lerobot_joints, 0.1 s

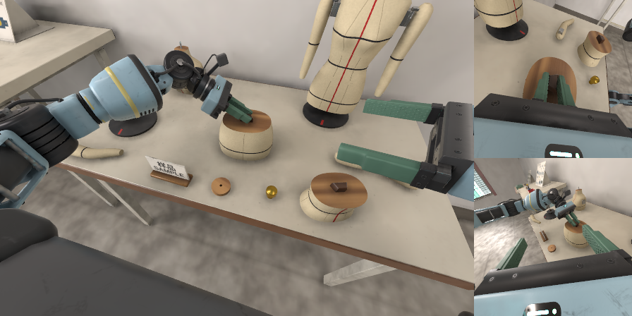R joints 69 22 -7 134 -102 79 -5, 460 -86 300, 34 91 -24, 93 -36 -3, 110. L joints 105 38 -69 75 -60 59 -61, 645 119 130, 11 -83 -55, -99 -13 1, 18. Torso joints 284. Base. Head 17 51. Camera 224 22 478, 60 18 -78, 29 -96 0
{"right_j1.pos": 68.6, "right_j2.pos": 22.4, "right_j3.pos": -7.0, "right_j4.pos": 133.9, "right_j5.pos": -101.6, "right_j6.pos": 79.5, "right_j7.pos": -5.3, "right_grip.pos": 100, "left_j1.pos": 104.8, "left_j2.pos": 38.3, "left_j3.pos": -69.3, "left_j4.pos": 75.0, "left_j5.pos": -59.6, "left_j6.pos": 59.2, "left_j7.pos": -61.3, "left_grip.pos": 16, "t1.pos": 284.0, "forward.pos": 0.0, "left.pos": 0.0, "turn_left.pos": 0.0, "pan.pos": 16.7, "tilt.pos": 51.4}

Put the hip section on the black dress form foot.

{"right_j1.pos": 68.6, "right_j2.pos": 22.4, "right_j3.pos": -7.0, "right_j4.pos": 134.0, "right_j5.pos": -101.6, "right_j6.pos": 79.5, "right_j7.pos": -5.3, "right_grip.pos": 100, "left_j1.pos": 106.8, "left_j2.pos": 40.2, "left_j3.pos": -68.8, "left_j4.pos": 76.2, "left_j5.pos": -59.8, "left_j6.pos": 59.3, "left_j7.pos": -58.0, "left_grip.pos": 2, "t1.pos": 284.1, "forward.pos": 0.0, "left.pos": 0.0, "turn_left.pos": 0.0, "pan.pos": 16.7, "tilt.pos": 51.4}
